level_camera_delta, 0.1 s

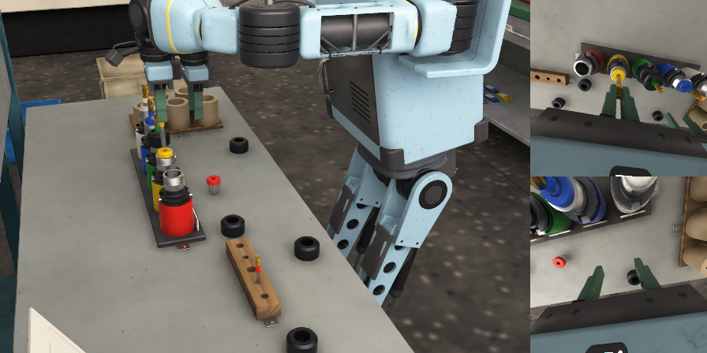R -172 585 1421, -1 100 0, -30 0 95, 54. L -213 495 1176, 0 100 0, -25 0 97, 9. Base. Camera 727, 0 48 88, 100 0 0

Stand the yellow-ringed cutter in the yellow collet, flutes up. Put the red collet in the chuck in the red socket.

R500500500500500500500 L501507500500500500492 B500500500
